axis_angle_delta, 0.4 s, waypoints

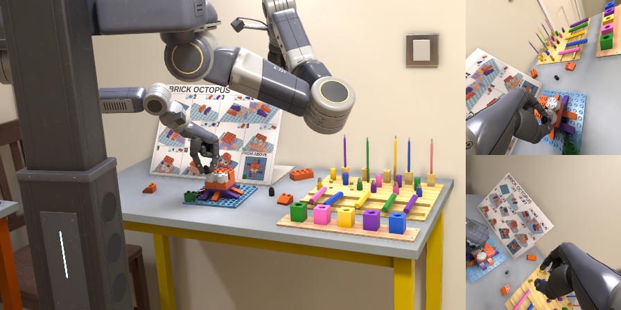R 397 -319 312, 0 0 -100, 99 17 0, 9, tips 15 30 124, 15 64 126, 6 43 74, -10 40 66, -22 40 59. L 405 -103 90, 0 -1 -100, -61 79 -1, 4, tips 16 -32 124, 16 -57 124, 7 -45 63, -10 -43 56, -22 -42 51. Base. Camera -1179 -675 600, 92 29 -27, 28 -96 -7

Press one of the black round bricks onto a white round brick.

right position: 0.1 0.0 0.0; rotation: 0.75 0.66 0.00 0.1; gripper: 0.8; thumb: 0.0 -0.1 0.0; index: 0.0 -0.1 0.0; middle: 0.0 0.0 0.0; ring: 0.0 0.0 0.0; little: 0.0 0.0 0.0
left position: -0.1 0.0 -0.9; rotation: 0.76 0.64 -0.08 0.6; gripper: 0.0; thumb: 0.2 -2.0 -0.7; index: 0.3 1.7 -0.7; middle: 0.0 0.0 0.0; ring: 0.0 0.0 0.0; little: 0.1 0.0 0.0
base: 0.0 0.0 0.0
